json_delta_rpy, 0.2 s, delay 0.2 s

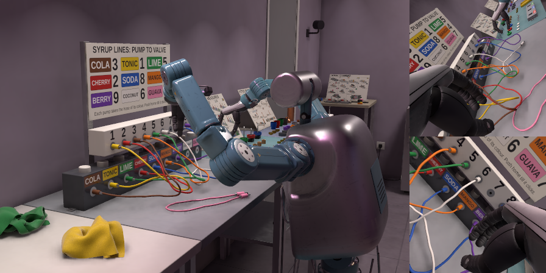R 500 -165 194, 14 -2 -99, 98 13 14, 25, tips 16 27 125, 24 67 125, 7 67 126. L 422 369 289, 9 -17 -98, -58 79 -19, 25, tips 15 -27 124, 24 -67 126, 6 -67 125. Base. Camera -267 1573 520, 44 -88 -18, -89 -45 0

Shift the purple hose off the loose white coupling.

{"base": {"forward": -4.5, "left": 0.1, "turn_left": 0.0}}
